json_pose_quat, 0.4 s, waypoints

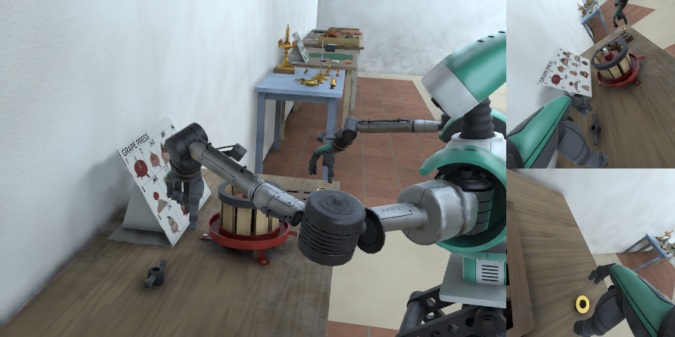R 554 -547 62, 1 1 -100, 83 -56 0, 80, tips 15 0 124, 24 95 125, 6 94 125, -10 40 66, -21 39 59. L 587 280 213, 0 0 -100, -54 84 0, 82, tips 15 1 124, 24 -96 125, 6 -95 125, -10 -40 66, -21 -39 60. Base. Camera 16 1242 697, 39 -87 -32, -91 -42 4
{"right": {"position": [0.554, -0.547, 0.062], "rotation": [0.002, -0.883, -0.469, -0.006], "gripper": 0.080, "thumb": [0.015, 0.000, 0.124], "index": [0.024, 0.095, 0.125], "middle": [0.006, 0.094, 0.125], "ring": [-0.010, 0.040, 0.066], "little": [-0.021, 0.039, 0.059]}, "left": {"position": [0.587, 0.280, 0.213], "rotation": [0.000, 0.282, -0.959, 0.002], "gripper": 0.082, "thumb": [0.015, 0.001, 0.124], "index": [0.024, -0.096, 0.125], "middle": [0.006, -0.095, 0.125], "ring": [-0.010, -0.040, 0.066], "little": [-0.021, -0.039, 0.060]}, "base": [0.000, 0.000, 0.000]}

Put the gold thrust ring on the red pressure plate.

{"right": {"position": [0.554, -0.567, 0.051], "rotation": [-0.003, -0.886, -0.464, -0.003], "thumb": [0.015, 0.000, 0.125], "middle": [0.006, 0.095, 0.125], "little": [-0.021, 0.040, 0.059]}, "left": {"position": [0.588, 0.280, 0.213], "rotation": [0.001, 0.283, -0.959, 0.001], "thumb": [0.016, 0.002, 0.124], "index": [0.024, -0.095, 0.125], "ring": [-0.010, -0.040, 0.067]}}
